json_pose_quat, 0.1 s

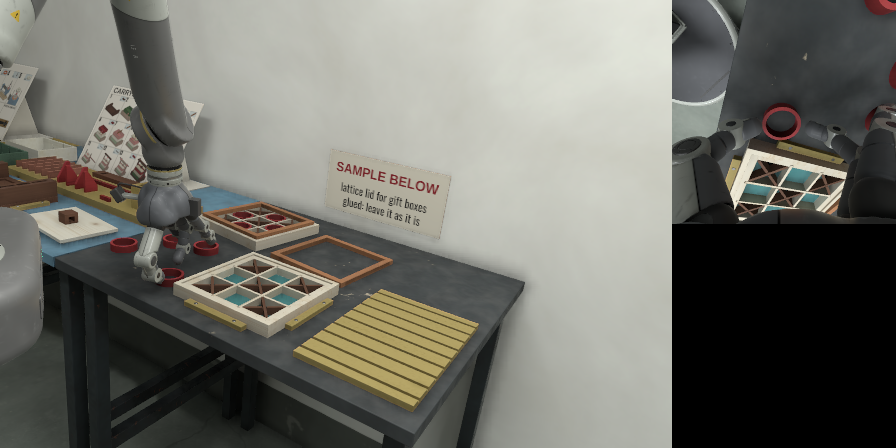R 371 309 25, 6 7 -100, 64 76 9, 55, tips 0 -40 163, 30 121 161, 0 38 164, -30 124 157. Camera 175 -613 447, 49 82 -31, 87 -48 11
{"arm": {"position": [0.371, 0.309, 0.025], "rotation": [0.016, 0.340, 0.939, 0.044], "gripper": 0.055, "thumb": [0.000, -0.040, 0.163], "index": [0.030, 0.121, 0.161], "middle": [0.000, 0.038, 0.164], "ring": [-0.030, 0.124, 0.157]}}

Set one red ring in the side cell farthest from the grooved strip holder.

{"arm": {"position": [0.370, 0.308, 0.024], "rotation": [0.016, 0.340, 0.939, 0.043], "gripper": 0.054, "index": [0.030, 0.124, 0.157], "middle": [0.000, 0.038, 0.165]}}
